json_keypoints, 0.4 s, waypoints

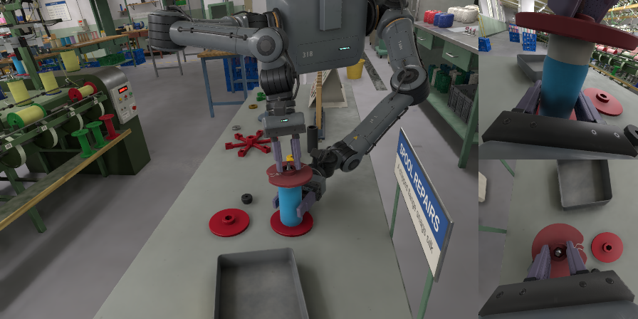R 505 -286 177, 41 -4 -91, -11 -99 0, 33. L 512 -294 62, 65 -75 -10, -75 -66 0, 61. Base. Camera 1118 -473 544, -88 10 -47, 18 98 -12
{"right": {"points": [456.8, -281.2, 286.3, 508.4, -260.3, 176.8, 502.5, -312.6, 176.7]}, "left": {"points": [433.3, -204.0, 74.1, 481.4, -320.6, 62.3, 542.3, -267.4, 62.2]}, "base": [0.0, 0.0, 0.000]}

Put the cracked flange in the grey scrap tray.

{"right": {"points": [456.2, -281.8, 288.3, 506.0, -277.1, 178.7, 503.7, -297.0, 178.7]}, "left": {"points": [433.6, -203.1, 73.9, 485.5, -316.4, 62.4, 538.8, -269.7, 62.1]}, "base": [0.1, 0.0, 0.000]}
